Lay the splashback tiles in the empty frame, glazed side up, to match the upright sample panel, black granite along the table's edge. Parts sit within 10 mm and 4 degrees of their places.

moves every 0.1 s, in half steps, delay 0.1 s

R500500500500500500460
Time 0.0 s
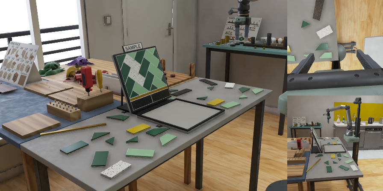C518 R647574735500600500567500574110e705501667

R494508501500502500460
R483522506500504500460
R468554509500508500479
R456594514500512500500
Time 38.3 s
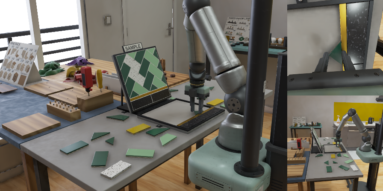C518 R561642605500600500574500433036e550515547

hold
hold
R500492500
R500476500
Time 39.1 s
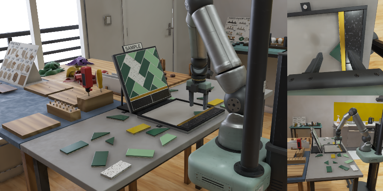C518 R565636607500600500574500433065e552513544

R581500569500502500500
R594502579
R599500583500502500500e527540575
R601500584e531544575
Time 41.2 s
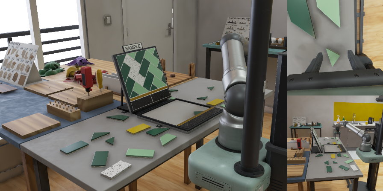C518 R641640671500600500571500429065e597560595

B499469501
B500455501
B500448501
B499449501
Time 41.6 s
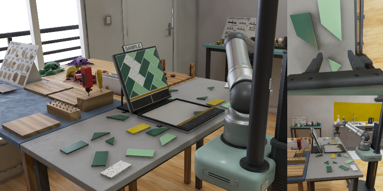C518 R649639680500600500571500430065e605560605

B499457501
B499469500
B499485500
hold
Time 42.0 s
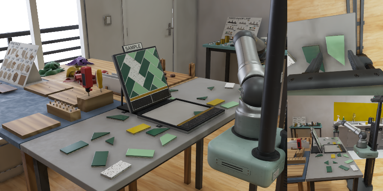C518 R662640695500600500571500430065e618560619

hold
hold
hold
hold
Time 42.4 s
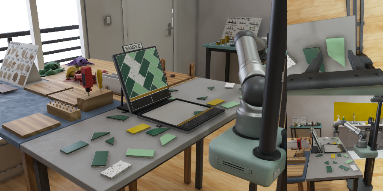C518 R662640695500600500571500430065e618560619

R502518498
R503534496500502500500
R502532498
R500518500
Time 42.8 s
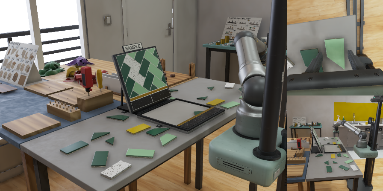C518 R663643695500600500571500429065e618561620

hold
hold
hold
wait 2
R498500498
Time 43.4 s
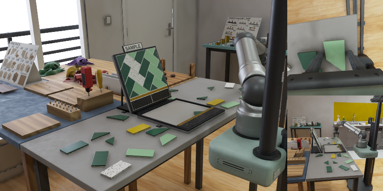C518 R663646695500600500571500429065e618562620

hold
hold
hold
R500500500500500500460
R500500500500500500460
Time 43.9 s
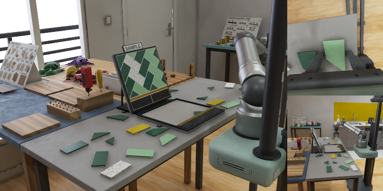C518 R662646695500600500570500429065e618562620

R500500500500500500460
R500500500500500500490
R500490500500500500490
R500474500500500500490
R493462495500494500500
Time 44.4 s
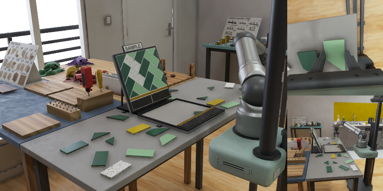C518 R662645695500600500570500429050e618561620

R478458483500484500500
R458466468500472500500
R441478451500458500500
R423488436498446500500
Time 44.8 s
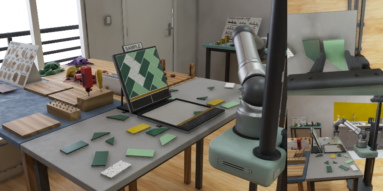C518 R658637691500600501579500438050e613552616

R412494426498436500500
R406498423498432500500
R406500421498432500500
R406498421500434500500
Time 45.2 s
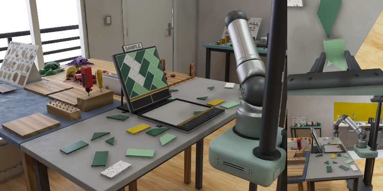C518 R639636676500600500598500480050e602534605

R406498421500434500500e467444438
R406498423498432500500
R404500423498432500500
R406500421498432500500
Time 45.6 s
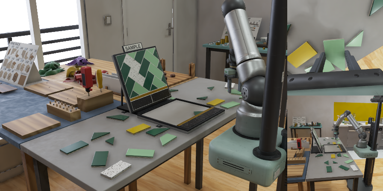C518 R618636658500600501595499532050e595521591

R406500423500432500500
R406498423500434502500
R406498421498434502500
R406500423498432500500
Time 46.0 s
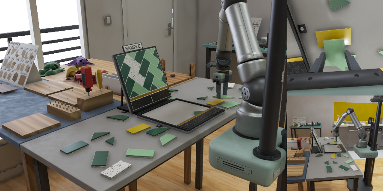C518 R597636641500600501566499575050e592512577

R404500423500432500500
R410500426500438500500
R421504436500444500500
R439508450498454502500
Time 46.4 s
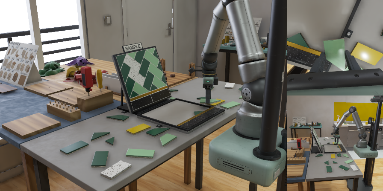C518 R577636624500600501521499598050e590508567

R459510464498470502500
R477508480500484500500
R489504492500492500500
hold
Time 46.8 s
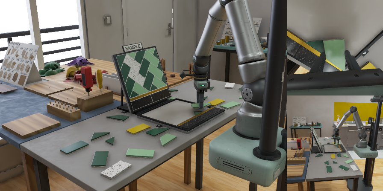C518 R567637616500600500497500600050e588507565

R500500500
hold
R500504500
R502512500
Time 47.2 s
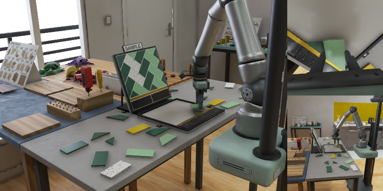C518 R566638615500600500494500600050e588507565

R502516500
R500518500
R502514498
R508506497
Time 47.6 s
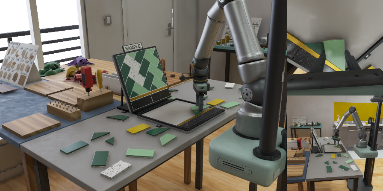C518 R566641615500600500495500600050e586509567

R511500496
hold
hold
hold
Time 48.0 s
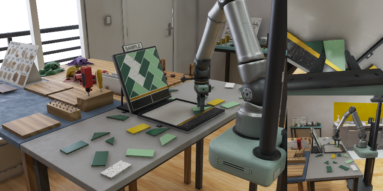C518 R568642615500600500495500600050e587508567

R500500500500500500510
R500500500500500500507
hold
hold
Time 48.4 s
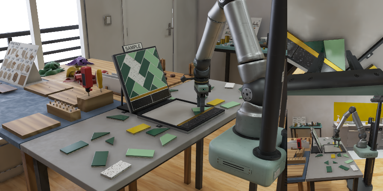C518 R568642615500600500495500600057e587509567

R500492500
R500478500
R503470508
R506476525500498500500
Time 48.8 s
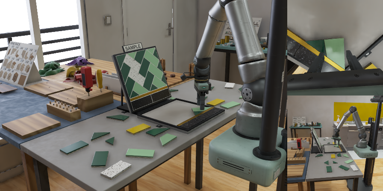C518 R568639615500600500495500600057e588508566

R511486550500494500500
R516496571500488500500
R521500590500486500500
R525500603500484500500
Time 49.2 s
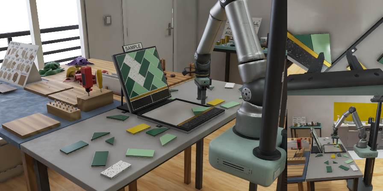C518 R570636625500600500490500599057e589509569

R526502609500482500500
R526504611500482500500
R525510605502484500500
R523518592502486500500e501546561
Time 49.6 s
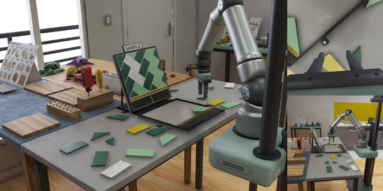C518 R576637652500600499475501597057e591517584

R517520573502490500500
R511518550502494500500
R508518527502496500500
R502522512
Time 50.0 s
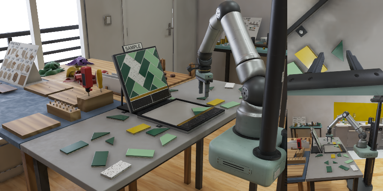C518 R580640665500600500469500595057e591525595

R499524504
R500520500
R500512498
hold
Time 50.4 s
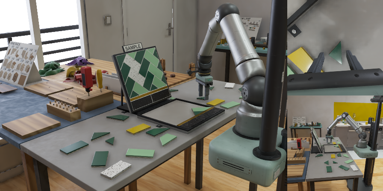C518 R580645667500600500468500595057e591528598

hold
hold
R500502500500500500460
R500502500500500500460
R500500500500500500460
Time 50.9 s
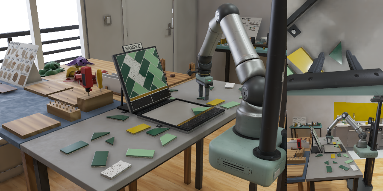C518 R580646667500600500468499595042e591528598

R500500500500500500490
R500490500500500500490
R500474500498500500490
R499462494500504500500
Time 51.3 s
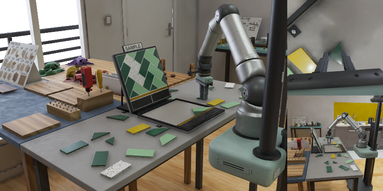C518 R580645666500600500468500595034e591528598

R497458481500514500500
R491466462500528500500
R488478444500542500500
R485490427498554498500
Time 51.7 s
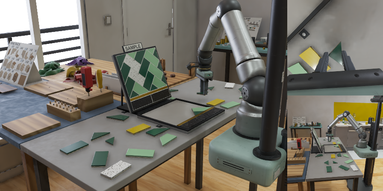C518 R579637662500600500479500598034e591522592

R482496418498560500500
R480500414500564500500
R483500413500566500500
R482500416498562500500
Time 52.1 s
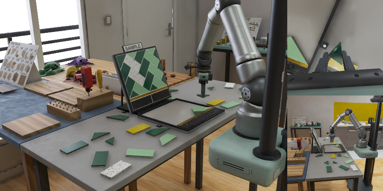C518 R575636645500600500524500597034e587515580

R485504427498554500500
R488508442498544500500
R492510460500530500500
R495510477500516500500
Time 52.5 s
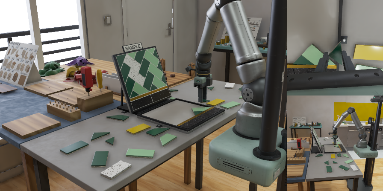C518 R572637629500600500561500579034e584510570

hold
R500500498498502500500
hold
hold
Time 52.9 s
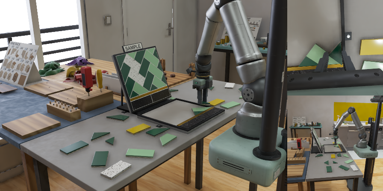C518 R572638626500600500567500574034e583510569

R500508502
R500516502502500500500
R500518500
R500516498
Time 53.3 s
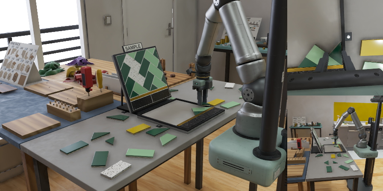C518 R571640626500600500567500574034e583511570

R507510497
R513504496
hold
hold
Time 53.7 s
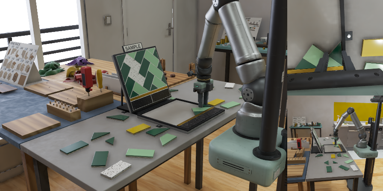C518 R573642625500600500567500574034e583511571

R500500500
hold
R500500500500500500516
R500500500
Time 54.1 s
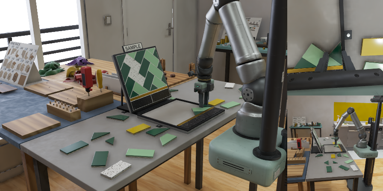C518 R573642625500600500567500574034e583511571

hold
hold
R500498500
R500484500
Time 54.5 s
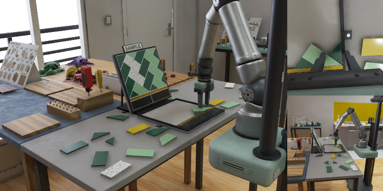C518 R573642625500600500567500574050e583511571

R498472498
R486472488500502500500
R469482477500506500500
R447492460500510500500
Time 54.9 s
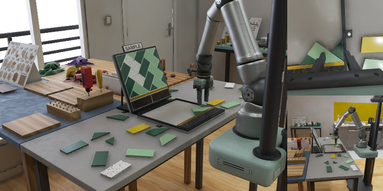C518 R571637623500600500568500573050e584509567

R429498445500516500500
R415498433500518500500
R406500427500520500500
R402500425500520500500
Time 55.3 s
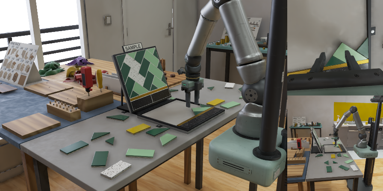C518 R555636610500600501577500564050e580507559

R402500425498522500500
R404500425498522502500e461506462
R404500425500520502500
R402500425500520500500
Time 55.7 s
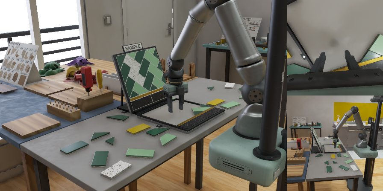C518 R533636594500600500586500551050e572508551

R402500425500522500500
R402502425500522500500
R404500425500520502500
R404500425500520502500
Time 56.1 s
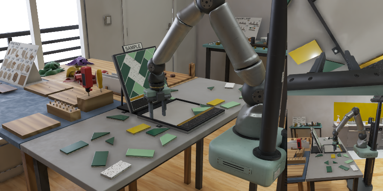C518 R514636579501600501593499538050e563511542

R404500425498520500500
R402500425500520500500
R402500425500522502500
R404502425500522502500
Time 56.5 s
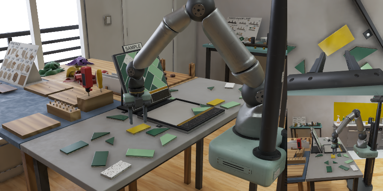C518 R490636561501600501598499521050e552516534

R406506427500520502500
R413514433500518502500
R426520442500516500500
R445520460500510500500
